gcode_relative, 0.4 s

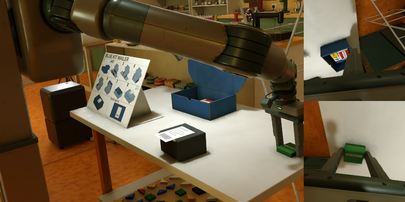R 620 -472 15, 15 -1 -99, 10 100 0, 69. L 771 284 208, 26 -52 -81, 96 5 27, 0. Base. Camera -246 -1100 516, 49 82 -29, 84 -54 -10

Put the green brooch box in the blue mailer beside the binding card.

T1 G91 G1 X-0.2 Y1.2 Z10.6 A0.0 B0.1 C0.0 S56.3
T2 G91 G1 X0.0 Y0.0 Z0.0 A0.0 B0.0 C0.0 S2.5
